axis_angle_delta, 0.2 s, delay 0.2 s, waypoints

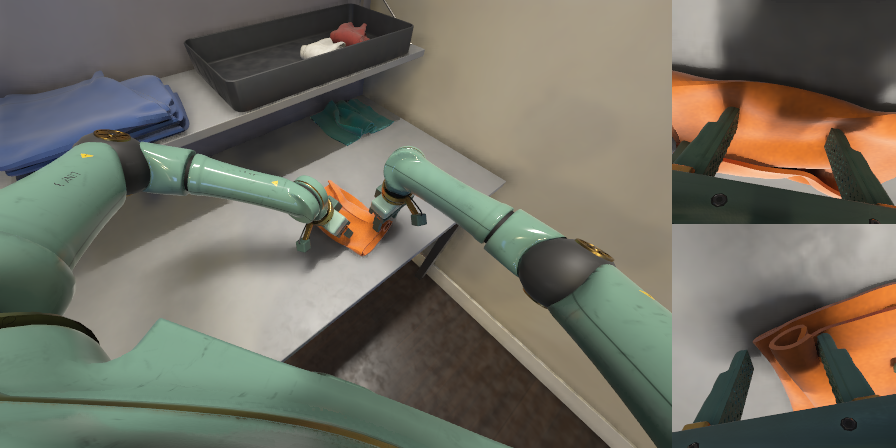R 552 10 32, 11 5 -99, -85 53 -7, 56. L 502 132 25, 42 -20 -89, 42 91 -1, 75. Base. Head 17 54. Camera 135 22 566, 56 17 -81, 30 -96 0

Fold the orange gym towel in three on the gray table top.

right position: 0.7 -0.2 -0.1; rotation: -0.43 -0.11 0.90 1.1; gripper: 5.6
left position: 0.0 0.0 -0.2; rotation: -0.26 0.97 -0.02 0.1
base: 0.0 0.0 0.0
